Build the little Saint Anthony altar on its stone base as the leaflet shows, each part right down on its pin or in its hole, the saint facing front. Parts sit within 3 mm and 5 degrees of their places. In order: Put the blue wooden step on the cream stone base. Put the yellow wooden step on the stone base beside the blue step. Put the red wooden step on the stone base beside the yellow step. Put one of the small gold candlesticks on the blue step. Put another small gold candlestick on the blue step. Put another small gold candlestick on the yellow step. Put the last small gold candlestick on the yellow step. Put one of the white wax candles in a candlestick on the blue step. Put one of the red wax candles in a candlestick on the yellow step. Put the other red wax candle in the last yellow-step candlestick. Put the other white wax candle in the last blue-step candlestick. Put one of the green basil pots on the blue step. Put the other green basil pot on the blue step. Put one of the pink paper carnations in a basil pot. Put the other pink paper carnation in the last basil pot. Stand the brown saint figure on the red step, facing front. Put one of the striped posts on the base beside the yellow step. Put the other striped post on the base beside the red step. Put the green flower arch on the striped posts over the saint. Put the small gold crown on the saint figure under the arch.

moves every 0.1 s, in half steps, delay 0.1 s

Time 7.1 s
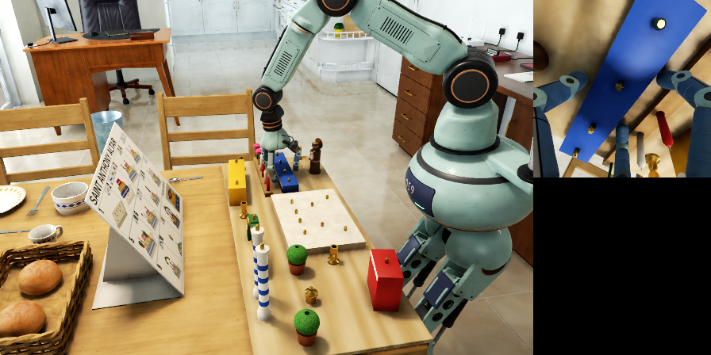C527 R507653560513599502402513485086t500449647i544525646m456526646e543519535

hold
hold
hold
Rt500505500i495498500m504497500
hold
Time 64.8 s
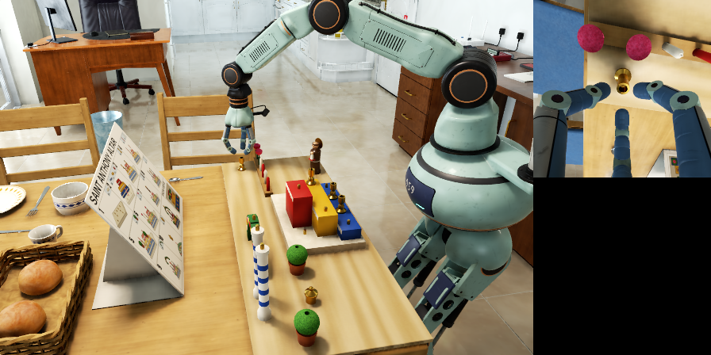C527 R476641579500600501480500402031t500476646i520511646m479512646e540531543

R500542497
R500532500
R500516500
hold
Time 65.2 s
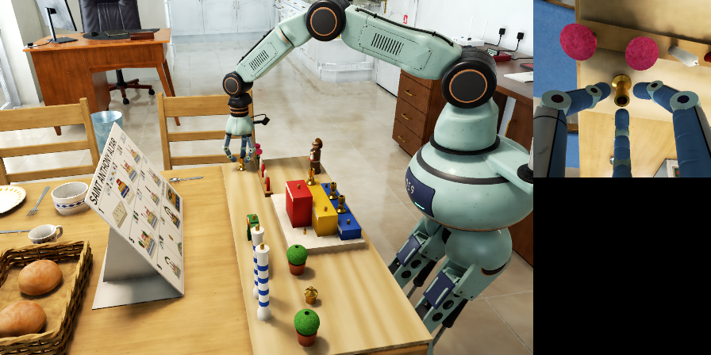C527 R476649578499600500480500402031t500476646i520511646m479512646e539536544

R500500500
hold
Rt500505500i496498500m504498500
hold
Rt500505500i496498500m504498500
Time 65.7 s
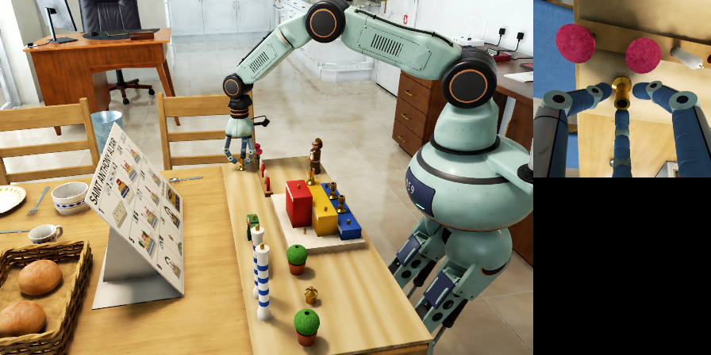C527 R476650578499600500480500402027t500479646i518511646m481511647e539536544

Rt500505500i496498500m504498500
Rt500505500i496498500m504498500
Rt500505500i496498500m504497500
Rt500505500i496497500m504497500
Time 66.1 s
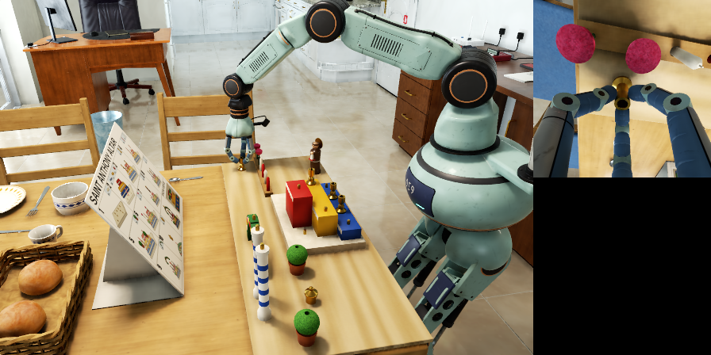C527 R476650578499600500480500402016t500485647i514508647m485509647e539536544

Rt500501499i498499499m502499499
Rt500504497i494496496m506497496
Rt500507496i490494494m510494494
R500496500t500509496i489494494m511494494
R501478499500502500500m510494495
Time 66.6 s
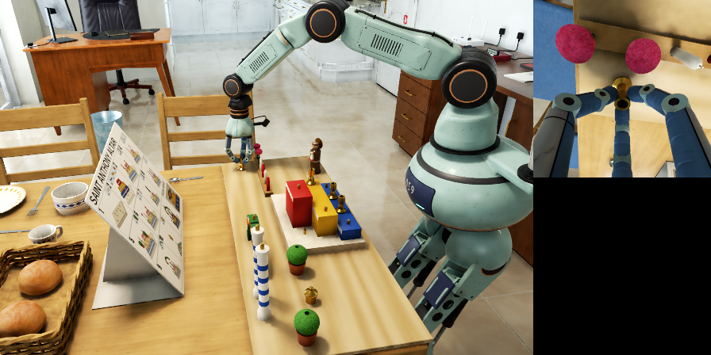C527 R476650578499600500480500402013t500486646i512507646m487508646e539536544

R503456494500504500500
R511434480500508500500i490493494
R520422463500510500500
R531426443500510500500
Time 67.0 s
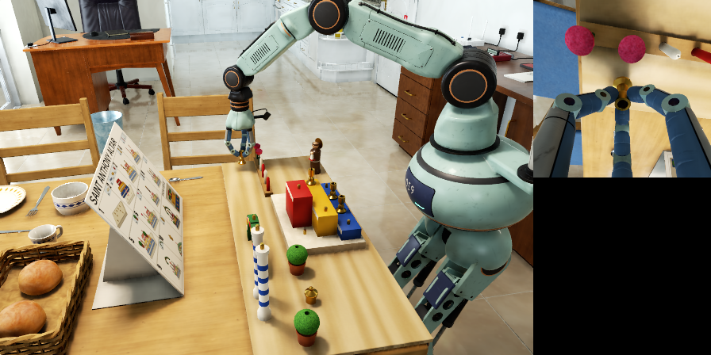C527 R477641576499600500477500403013t500487646i512508646m487508646e541529542

R541440428500512500500
R548454418499512499500
R551466412499512499500
R551476409499512499500
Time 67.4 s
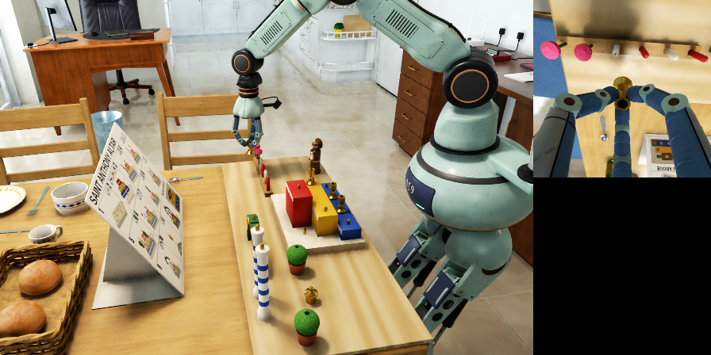C527 R485627561498600500469500405013t500487646i512507646m487508646e548511532

R552480408499512499500
R552482408499512499500
R552482408499512499500
R551484409499512499500
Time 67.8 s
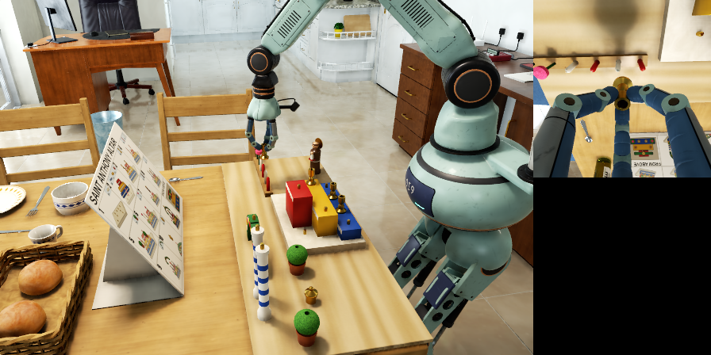C527 R496623541498600500460500408013t500487646i512507646m487508646e556499521

R551484409499512499500
R551482407499512499500
R552482405499512499500
R554482407499512499500
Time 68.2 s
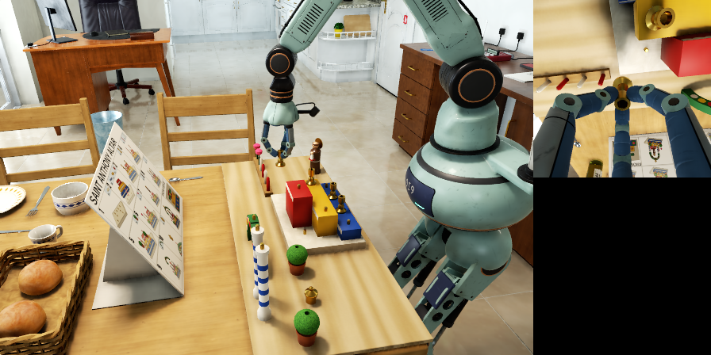C527 R506620524498600500453499412013t500487646i512507646m487508646e565491512

R552482408499512499500
R552484408499512499500
R552486408499512499500
R552492408499512499500
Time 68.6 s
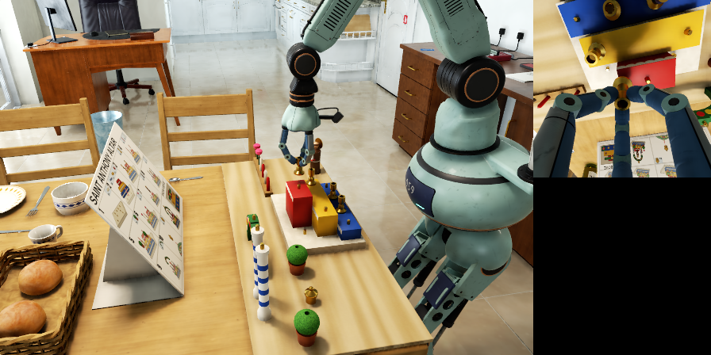C527 R519615500498600500444499417013t500487646i512507646m487508646e574485504

R551500409499512499500
R541518425499510499500
R531536443499508499500
R517542466497506500500
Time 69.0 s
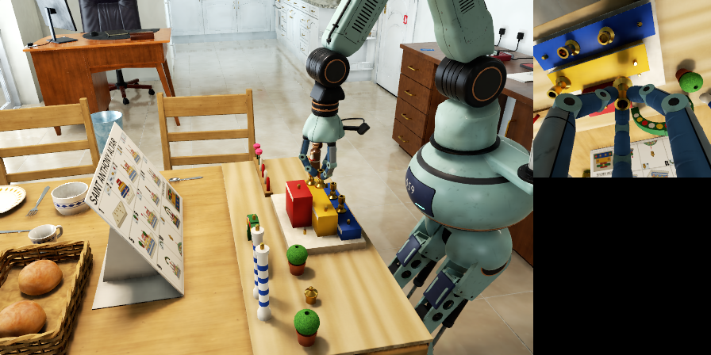C527 R529616482498600501437500422013t500487646i512507646m487508646e579483497

R507538484497504500500
R501524496
R500508500
hold
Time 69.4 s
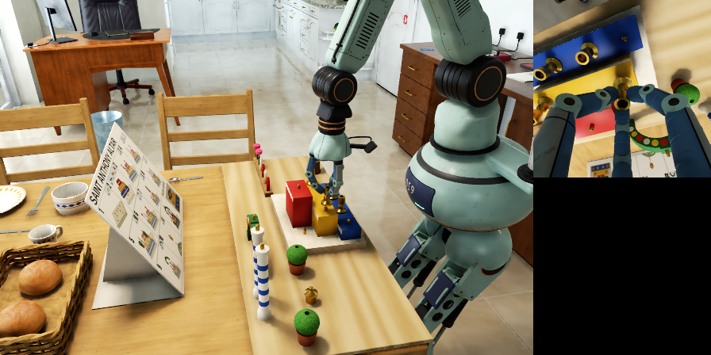C527 R532623477499600500434499424013t500487646i512507646m487508646e574486494

hold
R499508501501500499500
R497516503503500497500
R499518501
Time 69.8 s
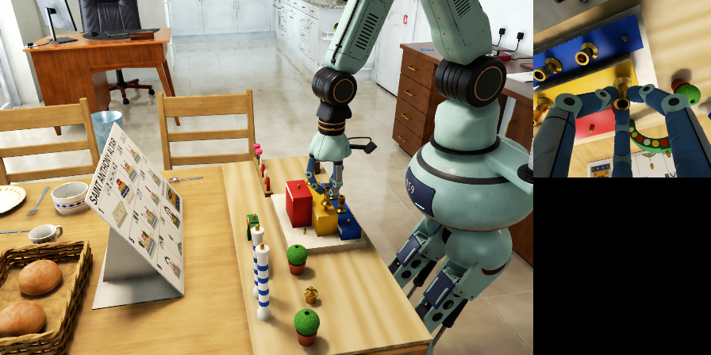C527 R532624477499600500434499425013t500487646i512507646m487508646e573487494

R500516500
R500514500
R500512500
R500508500
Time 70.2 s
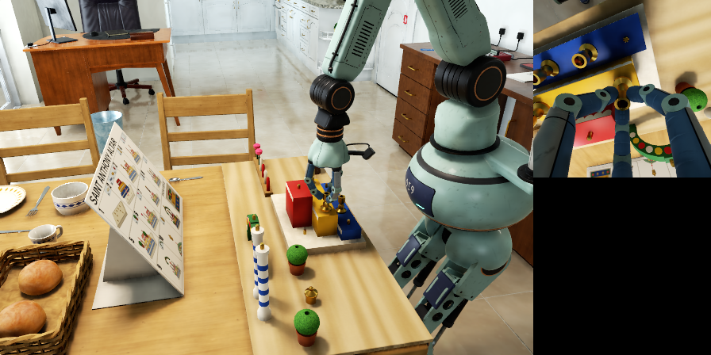C527 R531628477500600501434500425013t500487646i512507646m487508646e570489492

hold
hold
hold
Rt500504498i495497498m505497498
Rt500501500i499500500m501500500
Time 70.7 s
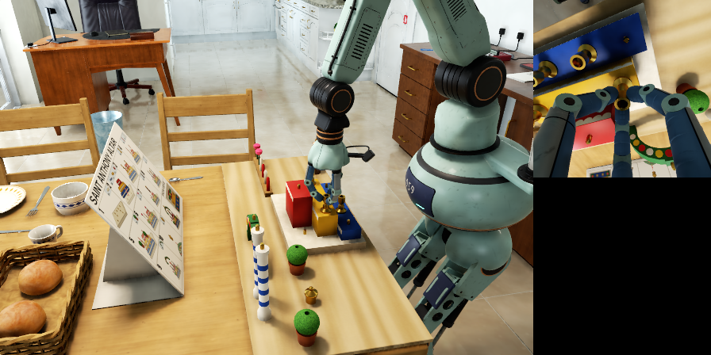C527 R531629477500600501434500425013t500487646i512507646m487508646e569489492

Rt500498500i502501500m498501500
Rt500496500i504502500m496502500
Rt500492500i506503500m494503500
hold
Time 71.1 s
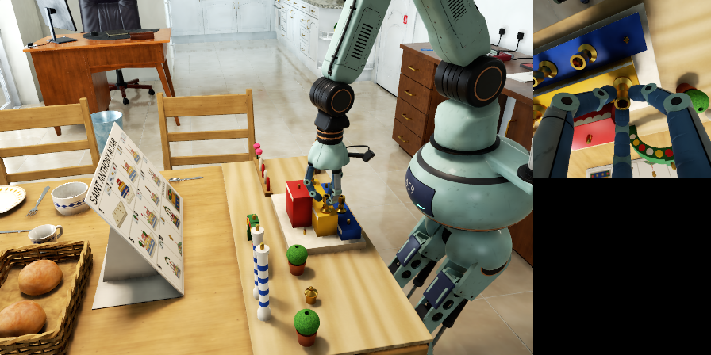C527 R531629477500600501434500425018t500484647i515509646m485509646e569489492

Rt500496500
hold
hold
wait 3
R500488500
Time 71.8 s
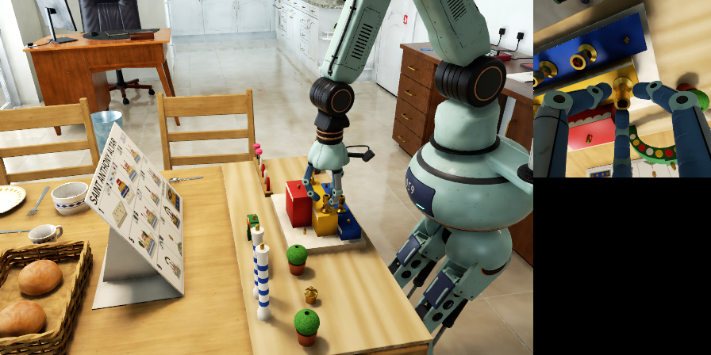C527 R531629477500600501434500425029t500478647i519511647m480511647e569489492

R500468500
R499456507500498500500
R492458517500496500500
R480468537500494500500
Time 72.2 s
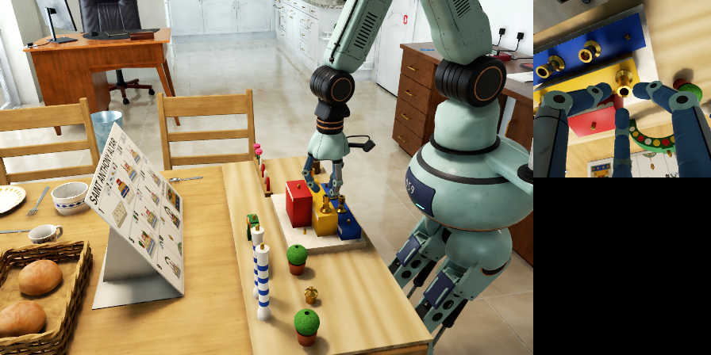C527 R531623478500600501435500424029t500478647i519511647m480511647e574486494

R466482559501492499500
R458496576500490500500
R455508585500488500500
R453512586500488500500
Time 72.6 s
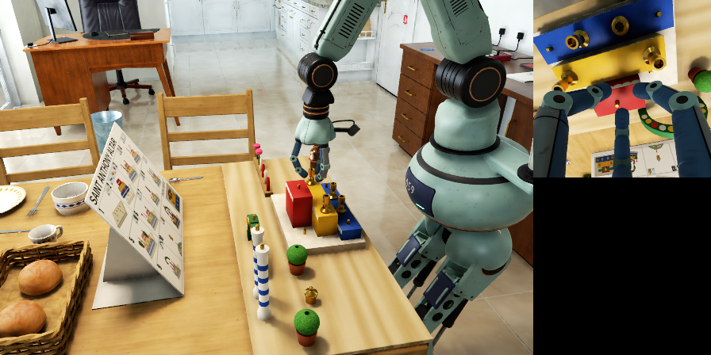C527 R524619492500600500441500420029t500478647i519511647m480511647e574485500

R453514586501488501500
R452516588501488501500
R452516588501488501500
R453514586501488501500
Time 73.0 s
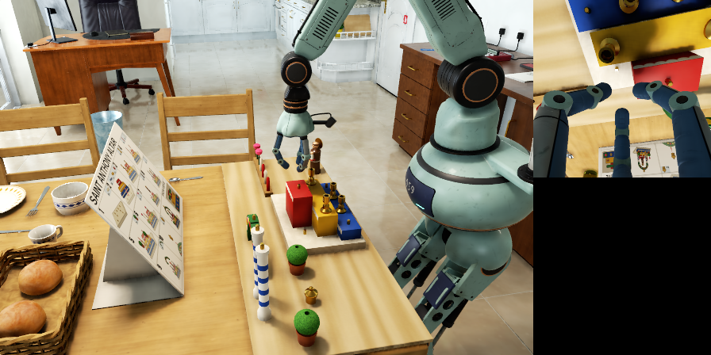C527 R513622511500600500448500414029t500478647i519511647m480511647e567489507

R453514586501490501500
R453516586501490501500
R453518589501488501500
R456522583501488501500
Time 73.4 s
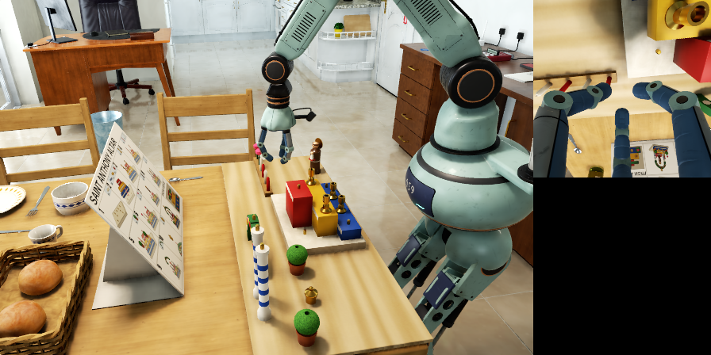C527 R505625528500600500455500411029t500478647i519511647m480511647e559495516

R460530574501490501500
R469538557501492501500
R483540531501494501500
R493530513501496501500
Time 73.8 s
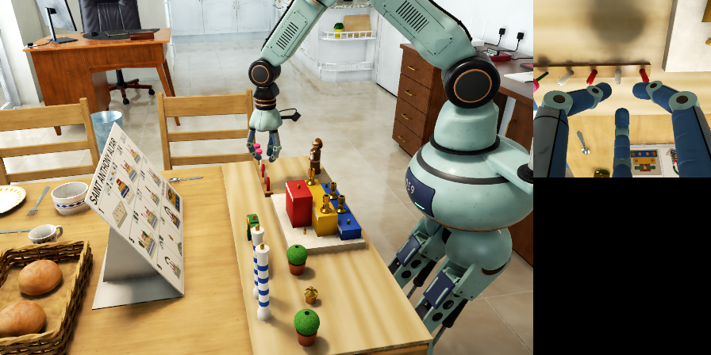C527 R496633545500600500462500407029t500478647i519511647m480511647e552504524

R499514504
hold
hold
R499518499i499500500m501500500
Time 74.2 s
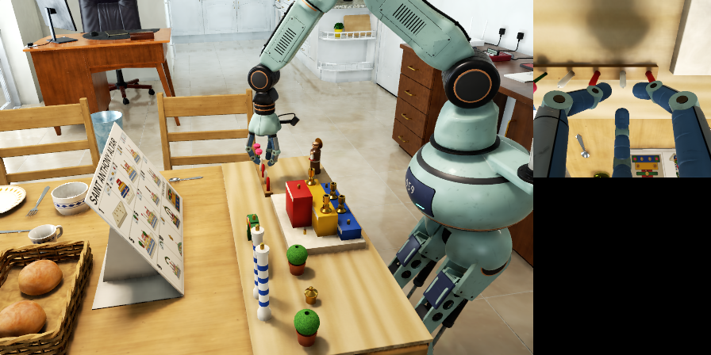C527 R495635546499600500464500407029t500478647i519511647m480511647e550507526

R499538499t500504499i495497498m505497498
R499546499t500502500i498499500m502499500
R499544499t500503499i496498499m504498499
R500534500t500499501i501501501m499501501
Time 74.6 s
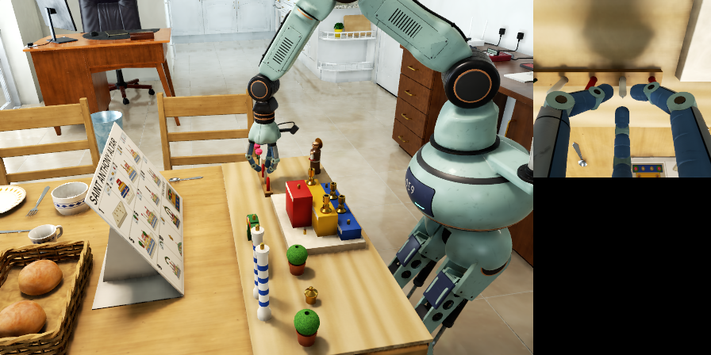C527 R495643546499600500463500407024t500480646i517510646m483510646e546511526

R500524500t500500501i501500501m499500501
R500512500
R500504500
hold
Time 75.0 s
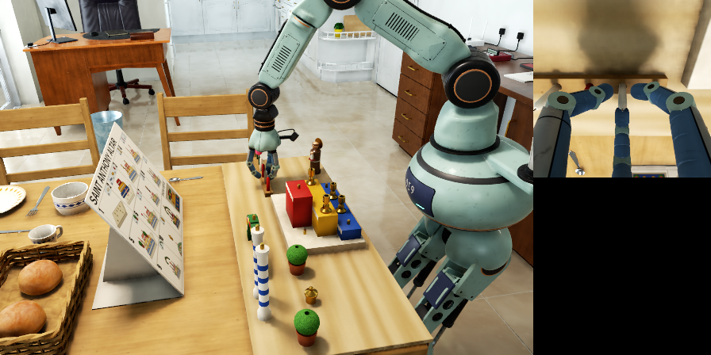C527 R495648546499600501463500407024t500480647i518510647m482510647e544515527

hold
Rt500506500i495497500m505497500
hold
Rt500506499i494497499m506497499
Rt500506499i494497499m506497499
Rt500506500i495497500m505497500
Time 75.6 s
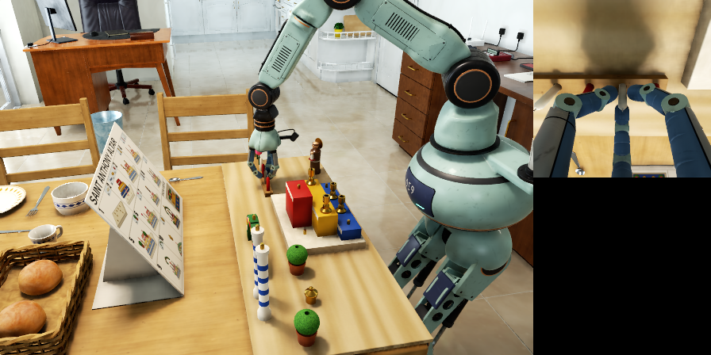C527 R495648546499600501463500407015t500485647i514508647m486508647e544515527

Ri496498500m504498500
Rt500501499i497498498m503498498
Rt500504496i493496495m507496495
Rt500508495i489494493m511494493
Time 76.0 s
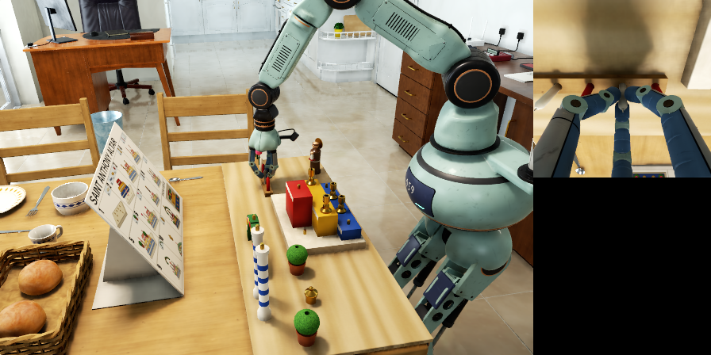C527 R495647546499600501463500407007t500489647i510506647m490506647e544514527

hold
R500492500
R500476500
R501460499500498500500
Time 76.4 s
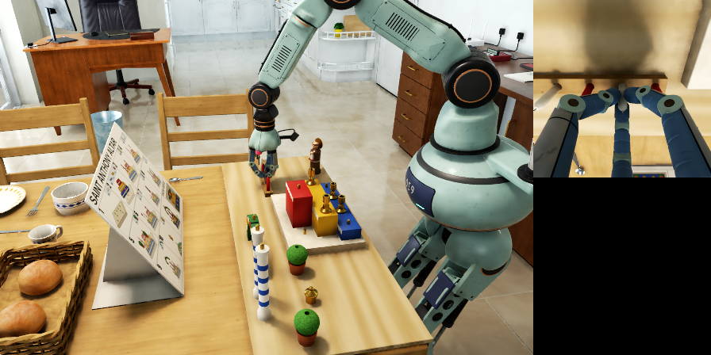C527 R495647546499600501463500407005t500490646i509505646m490505646e544514527

R504448496500494500500
R517436486500488500500
R537426469499482499500
R554426452499480499500
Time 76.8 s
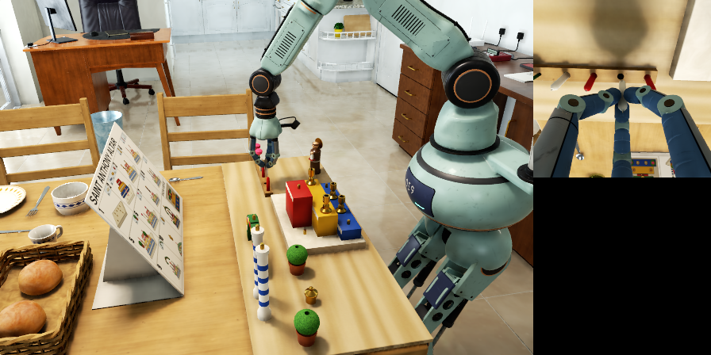C527 R497636545499600501468500405005t500490646i509505646m490505646e550506525

R566434442500478500500
R573446438500478500500
R576454435500478497500
R575456433500480497500
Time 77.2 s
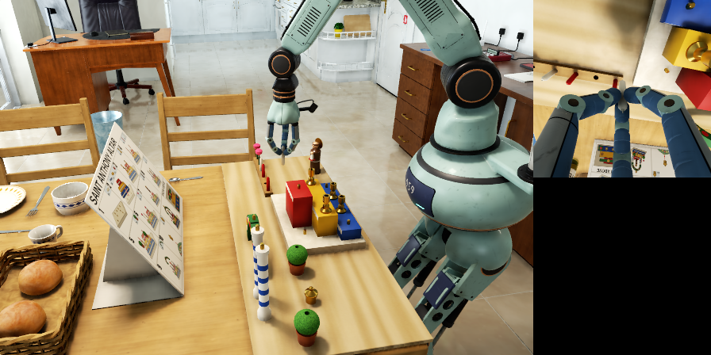C527 R510621533498600501484500401005t500490646i509505646m490505646e565491517

R576456432499480499500
R579460432499478499500
R579468432499478499500
R569484439499482499500
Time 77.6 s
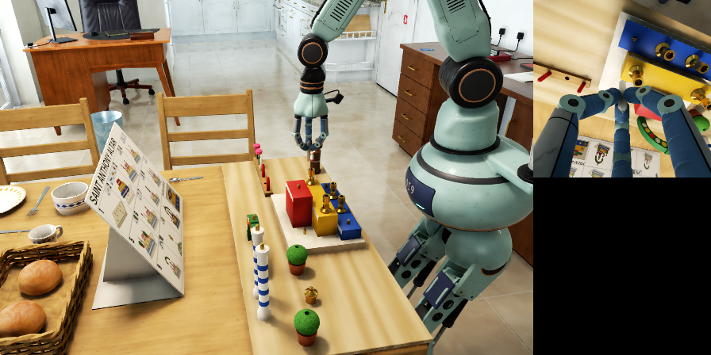C527 R525613520498600500497500400005t500490646i509505646m490505646e582481509

R557506452500484497500
R538526467499488496500
R520536480499490499500
R508532492
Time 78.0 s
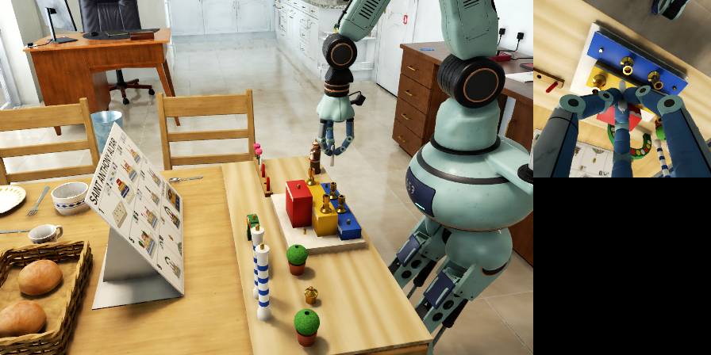C527 R539612507499600500512500401005t500490646i509505646m490505646e589478506

R503516497499498499500
hold
hold
R499514501
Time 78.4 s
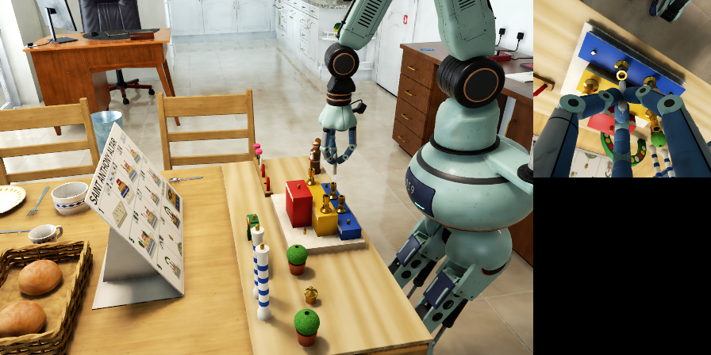C527 R541617506500600500515500401005t500490646i509505646m490505646e586479506

R499526501499500501500
R497528500
R500526500497500500500
R500522500
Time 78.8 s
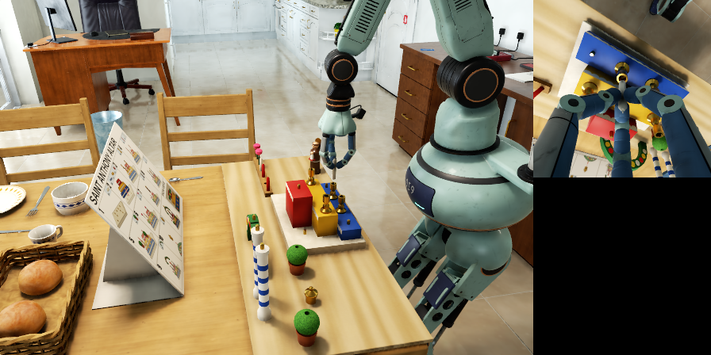C527 R540621506499600499515499401005t500490646i509505646m490505646e581481506

R500518500
R500516500
R500516500
R500518500
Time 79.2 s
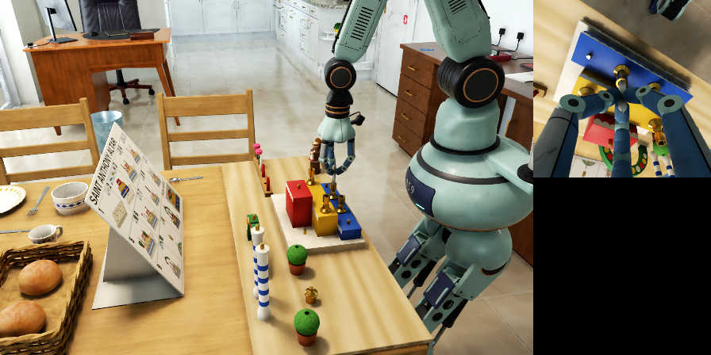C527 R540625506499600498515498401005t500490646i509505646m490505646e577483506

R500518500
R500514500
hold
hold
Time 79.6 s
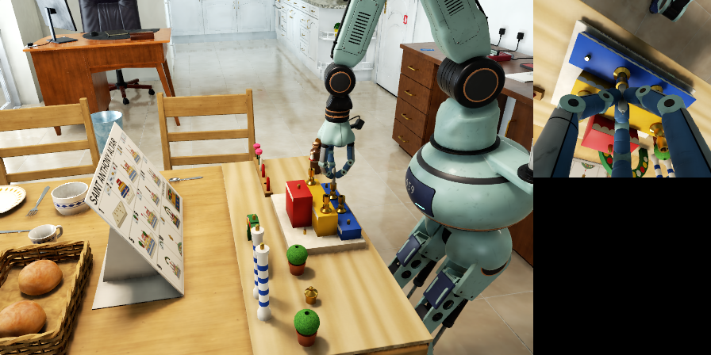C527 R540628506499600498515498401005t500490646i509505646m491505646e574485506

R500504500t500503498i495497497m505497497
Rt500499500i499500500m501500500
R500504500t500498500i502501500m498501500
R500502500t500496500i503502500m497502500
Rt500492500i507504500m493504500
R500496500
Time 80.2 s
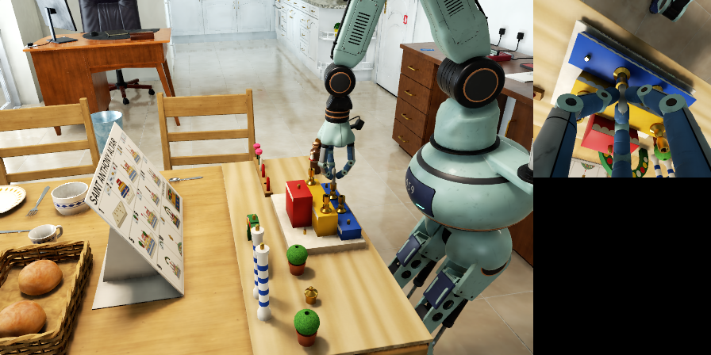C527 R540628506499600498515498401009t500488646i511506646m489506646e574485506

R500478500
R500460500
R499450501
R490450507
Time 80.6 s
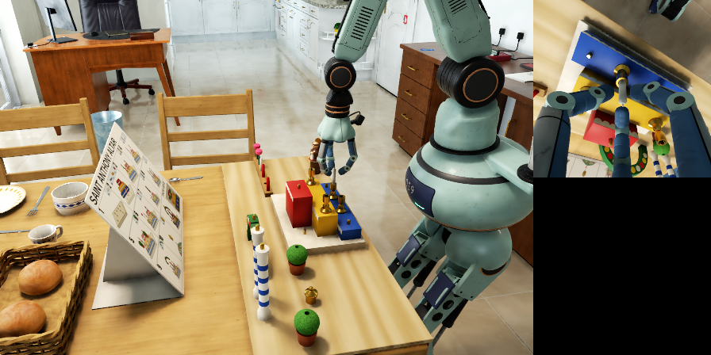C527 R540623506499600498515498401023t500481646i517510646m483510646e579482506

R470464518
R452484531
R434504544
R419520552503500500500
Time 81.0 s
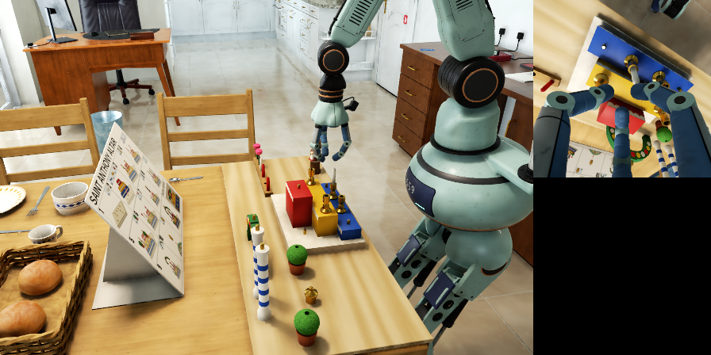C527 R534615510499600498515498401024t500481646i517510646m482510646e583480507

R415528557
R417530555
R417532555
R417534555503500503500
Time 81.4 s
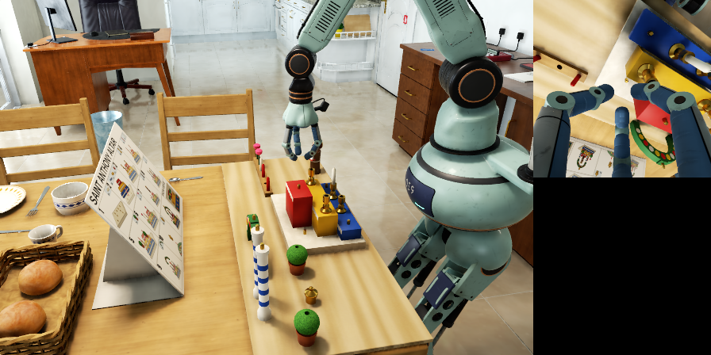C527 R517621522500600499515499401024t500481646i517510646m482510646e568488512

R424540551
R434546544
R455548528
R476544516
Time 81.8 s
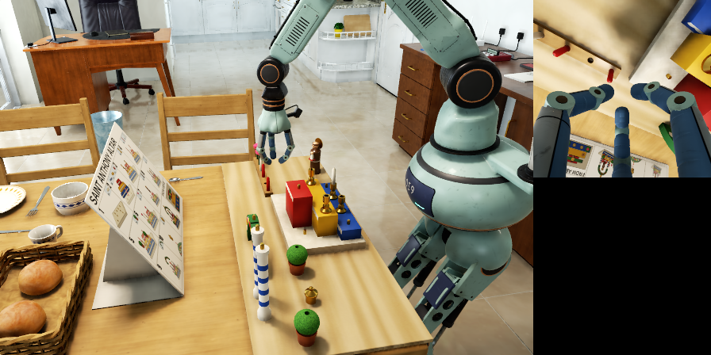C527 R500629533500600500515500401024t500481646i517510646m482510646e555500519

R493526504
hold
hold
hold
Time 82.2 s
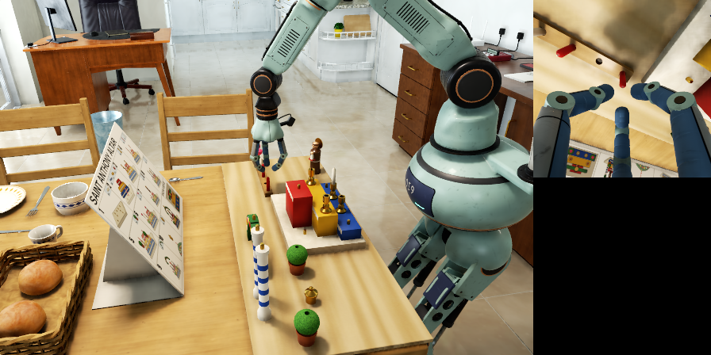C527 R497635535499600500515500401024t500481646i517510646m482510646e550505520

R499518499
R499536499
R499546499
R500544500
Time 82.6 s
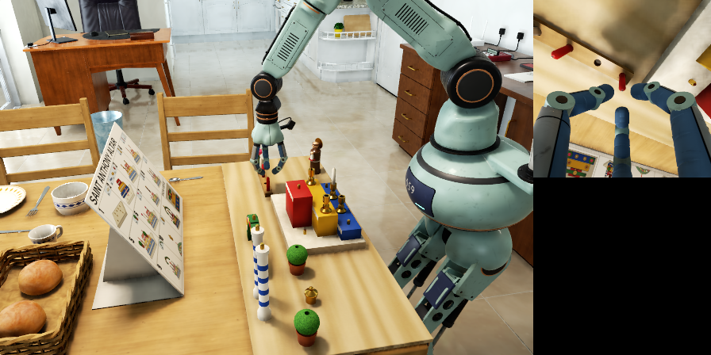C527 R497639535499600500515500401024t500481646i517510646m482510646e548507520

R500534500
R500522500
R500512500
R500504500
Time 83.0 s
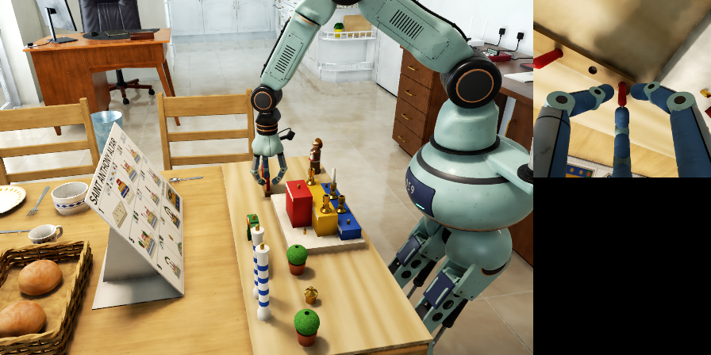C527 R497647535499600500515500401024t500481646i517510646m482510646e545512521

hold
hold
Rt500504500i496498500m504498500
hold
Ri496498500
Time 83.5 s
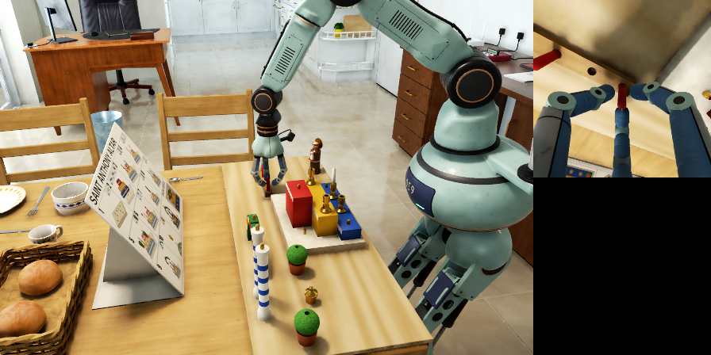C527 R497647535499600500515500401020t500483646i516509646m484509646e544512521

Rt500504500i496498500m504498500
Ri496498500m504498500
Rt500504500i496498500m504498500
Rt500504500i496498500m504498500
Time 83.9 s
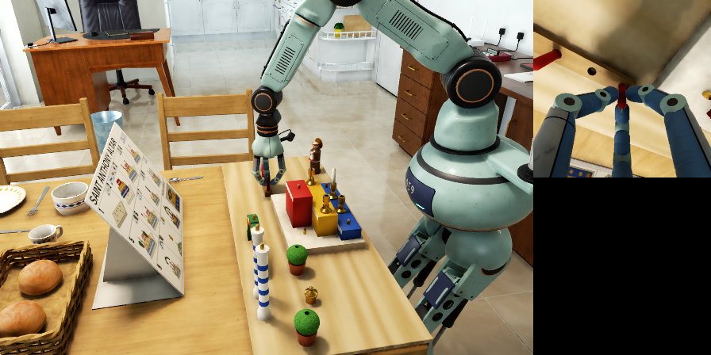C527 R497647535499600500515500401010t500487646i511506647m488507646e544512521

Ri496498500m504498500
Rt500501499i497498498m502498498
Rt500504498i493496496m506496496
Rt500507496i490494493m510494493
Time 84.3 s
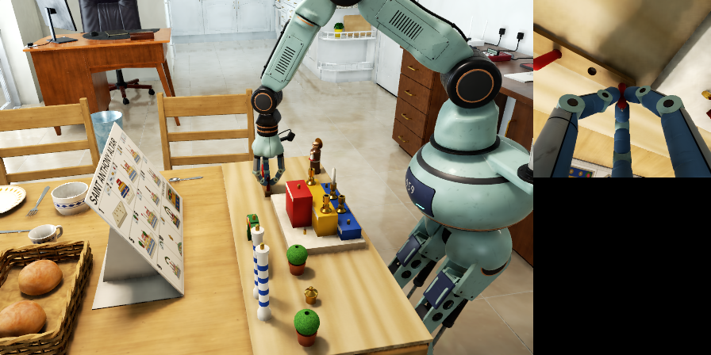C527 R497647535499600500515500401007t500488646i510505647m490506647e544512521

Rt500508496i490494494m511494494
R500498500m510495494
R500486500
R500472500
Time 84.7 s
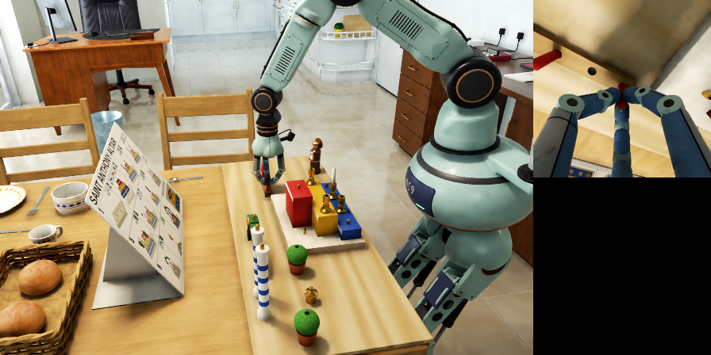C527 R497647535499600500515500401005t500489646i509505646m490505646e544512521

R501458499
R506450492
R514436475
R525428458
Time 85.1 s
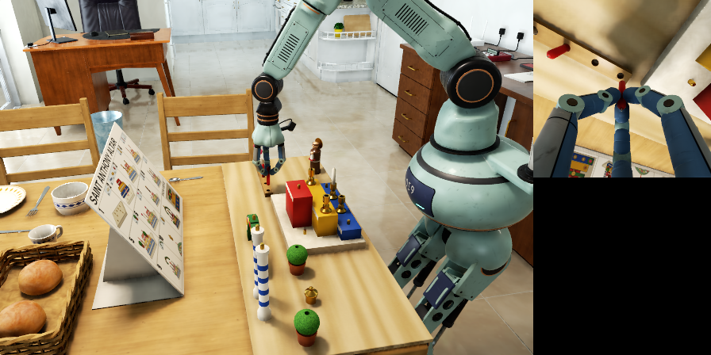C527 R498637533499600500515500401005t500489646i509505646m490505646e549506520

R535430442
R544440431
R548450424
R548458421
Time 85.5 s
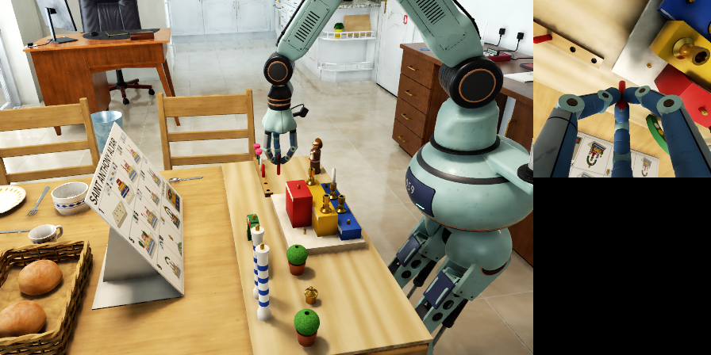C527 R506623520498600500515501401005t500489646i509505646m490505646e561494513

R548460418
R548460421
R549460419
R551460418
